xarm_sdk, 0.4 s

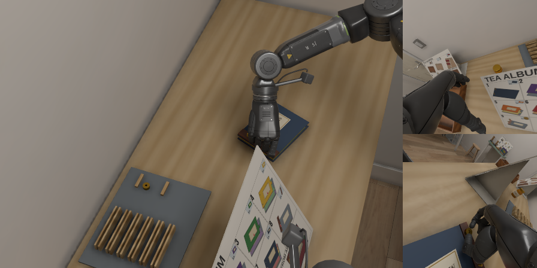R 397 -404 28, 0 0 -100, 15 99 0, 7, tips 18 32 106, 18 62 108, 7 45 63, -10 43 56, -22 42 51. L 587 171 318, 0 0 -100, -100 0 0, 96, tips 15 12 123, 21 -106 124, 4 -106 125, -13 -107 122, -28 -104 102. Base. Camera 649 405 1116, -6 -63 -78, -99 13 -2
right.set_servo_cartesian([397.0, -404.3, 28.3, -180.0, 0.3, 171.4])
right.set_gripper_position(59)
right.move_thumb(17.9, 32.0, 106.0)
right.move_index(18.0, 62.1, 107.8)
right.move_middle(6.6, 45.3, 62.8)
right.move_ring(-9.9, 43.1, 56.1)
right.move_little(-21.7, 41.6, 51.1)
left.set_servo_cartesian([586.9, 170.7, 318.4, 179.8, 0.0, -90.0])
left.set_gripper_position(850)
left.move_thumb(15.1, 12.0, 123.1)
left.move_index(21.1, -105.7, 124.2)
left.move_middle(4.0, -106.2, 125.3)
left.move_ring(-12.5, -106.9, 121.5)
left.move_little(-28.1, -104.4, 102.2)
base.move(0.0, 0.0, 0.0)

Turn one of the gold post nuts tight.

right.set_servo_cartesian([396.9, -401.4, 30.3, -180.0, -0.1, 219.6])
right.set_gripper_position(93)
right.move_thumb(17.9, 29.0, 106.0)
right.move_index(18.0, 65.1, 107.8)
right.move_middle(6.6, 43.0, 70.2)
right.move_ring(-9.9, 39.8, 60.6)
right.move_little(-21.8, 39.4, 56.3)
left.set_servo_cartesian([588.0, 170.9, 317.7, 179.7, 0.0, -90.0])
base.move(-0.1, 0.3, 0.0)
